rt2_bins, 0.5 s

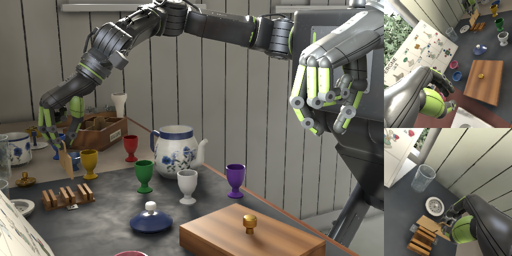R 676 -224 125, 6 -2 -100, 98 -19 7, 0, tips 15 40 124, 23 53 125, 6 53 125, -10 41 58, -21 40 53. L 523 277 232, 0 0 -100, -76 65 0, 13, tips 15 -33 125, 24 -60 125, 6 -61 126, -10 -40 66, -21 -39 60. Base. Camera 982 597 363, -59 -77 -25, -79 61 -1

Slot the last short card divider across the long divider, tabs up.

0 128 128 133 128 127 128 255 128 128 128 128 128 128 128 128 128 128 129 127 128 128 128 128 128 128 128 128 128 220 128 128 128 128 128 128 128 128 128 128 128 128 128 128 128 128 128 128
